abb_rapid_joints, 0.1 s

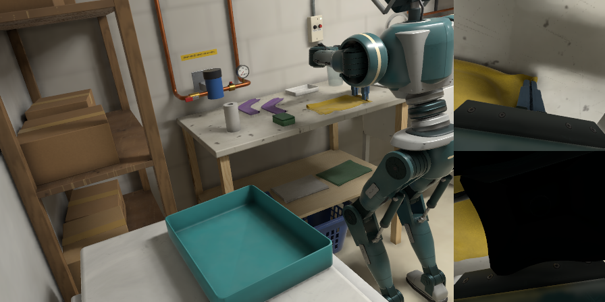R joints 88 34 -96 120 84 -84 89, 360 -86 902, 1 2 -100, -5 -100 -2, 2. L joints 88 -8 -95 65 90 -85 -109, 461 -112 901, 1 1 -100, -3 -100 -1, 2. Torso joints 377. Base. Camera -939 1079 1390, 88 -30 -38, -37 -92 -14
T_ROB_R: MoveAbsJ [87.7,34.0,-95.9,119.7,84.5,-83.8,88.8], vmax, fine, tool0;
T_ROB_R: g_MoveTo 1.9;
T_ROB_L: MoveAbsJ [87.8,-8.1,-95.5,64.9,89.6,-84.7,-108.7], vmax, fine, tool0;
T_ROB_L: g_MoveTo 2.3;
Set_torso [377.4];
Set_base [0.0,0.0,0.0];

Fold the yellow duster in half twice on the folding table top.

T_ROB_R: MoveAbsJ [87.7,30.6,-97.4,117.6,84.2,-86.3,90.1], vmax, fine, tool0;
T_ROB_R: g_MoveTo 0.0;
T_ROB_L: MoveAbsJ [86.2,-5.2,-94.6,67.8,88.9,-81.3,-108.6], vmax, fine, tool0;
T_ROB_L: g_MoveTo 5.8;
Set_base [0.1,0.0,0.0];
